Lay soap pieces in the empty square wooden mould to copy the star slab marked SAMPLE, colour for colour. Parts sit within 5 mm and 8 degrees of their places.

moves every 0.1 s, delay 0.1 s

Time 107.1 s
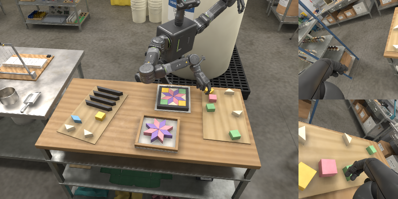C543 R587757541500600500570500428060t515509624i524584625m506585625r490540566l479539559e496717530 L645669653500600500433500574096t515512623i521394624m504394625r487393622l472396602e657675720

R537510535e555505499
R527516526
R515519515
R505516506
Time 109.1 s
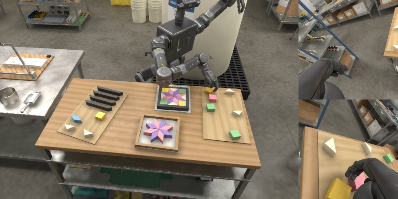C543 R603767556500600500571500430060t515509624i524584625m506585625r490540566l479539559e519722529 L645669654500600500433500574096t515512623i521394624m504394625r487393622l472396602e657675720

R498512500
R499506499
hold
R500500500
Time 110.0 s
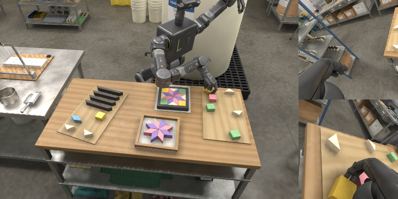C543 R603771556501600500572500431050t515515624i524580625m506580625r490540566l479539559e518725529 L645669654500600500433500574096t515512623i521394624m504394625r487393622l472396602e657675720

Rt501512498i499493499m500493498
Rt501511498i499493499m500493499r500500497l501501497
Ri500493499r500500497
Rr500500497l500500498
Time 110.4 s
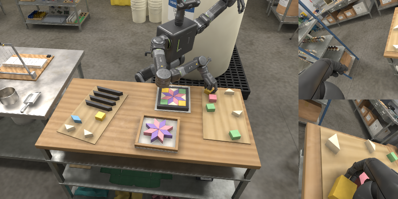C543 R603771556501600500572500431045t515518624i523577625m506577625r490540563l479539556e518725529 L645669654500600500433500574096t515512623i521394624m504394625r487393622l472396602e657675720

Rt500511499r500500497l500500498
hold
Rm500495499r500501497l500501498
hold
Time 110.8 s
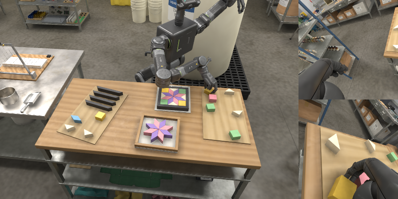C543 R603771556501600500572500431045t515517624i524577625m506577625r490540559l479540553e518725529 L645669654500600500433500574096t515512623i521394624m504394625r487393622l472396602e657675720

hold
R499491500t501512498r499501499l500501499
R499479499
R495466493500501500500e495479498
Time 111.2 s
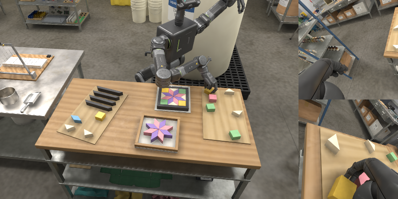C543 R603768556501600501572500431044t515517624i524577625m506577625r490541557l478541551e518724529 L645669653500600500433500574096t515512623i521394624m504394625r487393622l472396602e657675720

R488459484500502500500r500501499
R478464470500506500500
R470477459500510500500
R465491451500512500500
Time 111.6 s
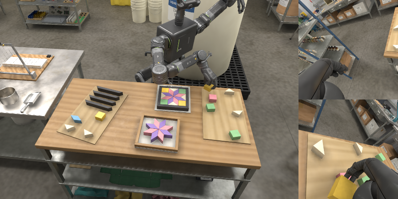C543 R598756549501600500569500427044t515517624i524577625m506577625r490542556l478541551e513717528 L646669654500600500433500574096t515512623i521394624m504394625r487393622l472396602e657675720

R463497448500513500500
R463499447500513500500e455497507
R463499448500514500500
R464499449500514500500
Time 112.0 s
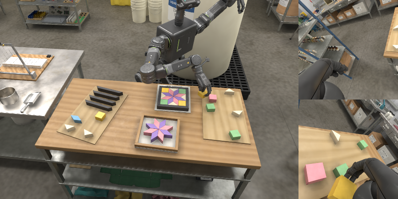C543 R584755529501600500555500417044t515517624i524577625m506577625r490542556l478541551e495717530 L645669653500600500433500574096t515512623i521394624m504394625r487393622l472396602e657675720

R463500449500514500500
R463500448500513500500
R463500448499513500500
R464499449499513500500
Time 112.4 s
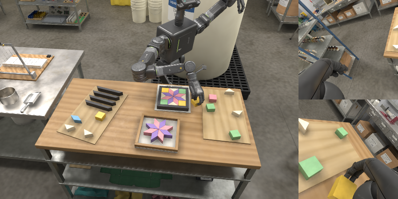C543 R570755509501600501540500408044t515517624i524577625m506577625r490542556l478541551e482717534 L645669653500600500433500574096t515512623i521394624m504394625r487393622l472396602e657675720

R464499449500514501500e484496507
R464499449500514501500
R464499449499513500500
R464500449499513500500
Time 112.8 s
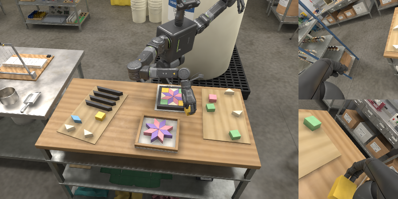C543 R556755490501600501523501403044t515517624i524577625m506577625r490542556l478541551e475716537 L645669653500600500433500574096t515512623i521394624m504394625r487393622l472396602e657675720

R464499449499513500500
R464499449500514500500
R464499448499514500500
R465500449499514500500e507498497
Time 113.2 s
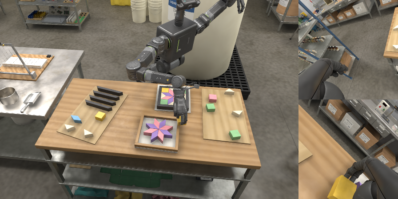C543 R541756468501600501503501400044t515517624i524577625m506577625r490542556l478541551e474716537 L645668653500600500433500574096t515512623i521394624m504394625r487393622l472396602e657675720

R464499449499514500500
R467500453499512500500
R471503459500509500500
R480507470499505500500
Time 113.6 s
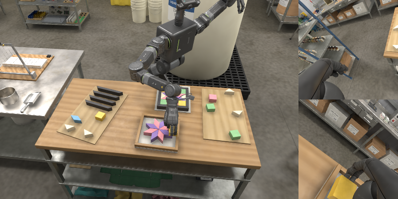C543 R529756452501600500489501401044t515517624i524577625m506577625r490542556l478541551e478716535 L645668653500600500433500574096t515512623i521394624m504394625r487393622l472396602e657675720

R488510481
R496509492
R499504498
hold
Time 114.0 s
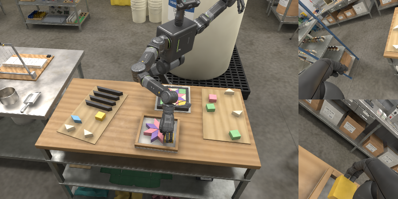C543 R524760445501600500486500401044t515517624i524577625m506577625r490542556l478541551e482717534 L645669653500600500433500574096t515512623i521394624m504394625r487393622l472396602e657675720

hold
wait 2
R502498502
hold
hold
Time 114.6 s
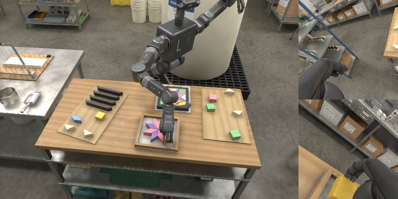C543 R524760445501600500486500401044t515517624i524577625m506577625r490542556l478541551e481717534 L645669653500600500433500574096t515512623i521394624m504394625r487393622l472396602e657675720

R501498501
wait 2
R500503501501501501500
R499508502
R499511503501501501500
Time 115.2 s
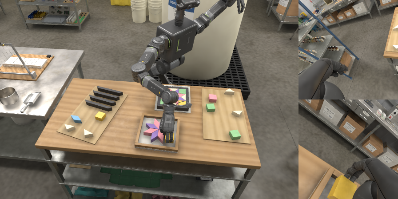C543 R524761445501600500485500401044t515517624i524577625m506577625r490542556l478541551e482717534 L645668653500600500433500574096t515512623i521394624m504394625r487393622l472396602e657675720

R499509503
R498506504
R497503505
R496501505
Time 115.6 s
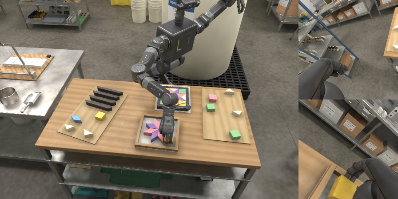C543 R524764446500600501484501401044t515517624i524577625m506577625r490542556l478541551e481718534 L645669653500600500433500574096t515512623i521394624m504394625r487393622l472396602e657675720

R497500505t501509499i499496500m500496499r500501499
R499500503t500503500i500499500m500499500r500501500
Rt500499500i500501500m500501500r500499500
Rt500499500m500501500r500499500
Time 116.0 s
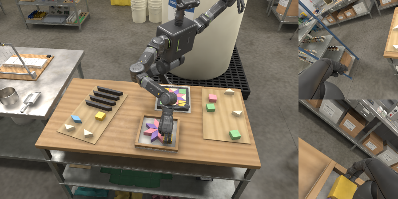C543 R523765447500600501484501401046t515517625i524578626m506578626r490543556l478541551e479719535 L645668653500600500433500574096t515512623i521394624m504394625r487393622l472396602e657675720

Rt500498500i500502500m500502500
Rt500498500i500502500m500502500
Rt500494500i500505500m500505500r500499502l500500503
Rr500499506l500499503
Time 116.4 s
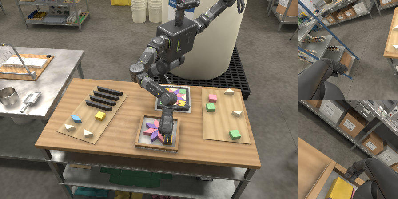C543 R523765447500600501484501401051t515514625i524580626m506580626r490542556l478541551e479719535 L645669653500600500433500574096t515512623i521394624m504394625r487393622l472396602e657675720

Rr500499505l501497504
Rl501498504
Rr500500502l500500503
Rr500500502l500500503
